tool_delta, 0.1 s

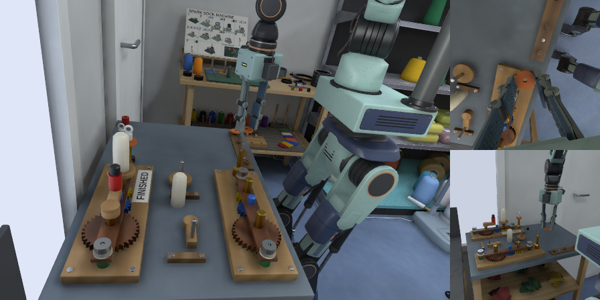R 103 292 740, 0 100 1, 79 0 62, 33. Base. Camera 447, 7 46 89, 99 -15 0

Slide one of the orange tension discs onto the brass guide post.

R474473504501499500489
